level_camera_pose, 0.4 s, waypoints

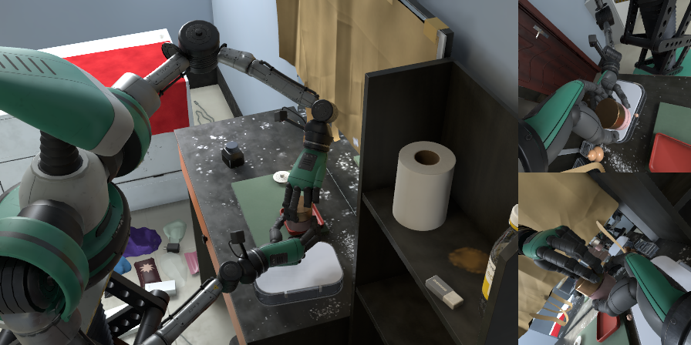R 46 1044 1139, 30 -1 95, 95 0 -30, 53, tips 15 13 124, 24 81 125, 6 81 125, -10 43 56, -22 42 51. L 50 1003 1146, 0 100 0, 45 0 89, 69, tips 15 -4 125, 23 -89 126, 6 -89 125, -10 -40 66, -21 -39 60. Camera 1181, -3 62 78, 100 4 0
R511761535530499595595500470053t500500500i500500500m500500500r500500500l500500500 L512751537500600500545500589069t500500500i500500500m500500500r500500500l500500500

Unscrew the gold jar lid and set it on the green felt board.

R511761535530499595595500470038t504541488i498478496m500482495 L512751537500600500547500588057t500493500i500507500m501509500
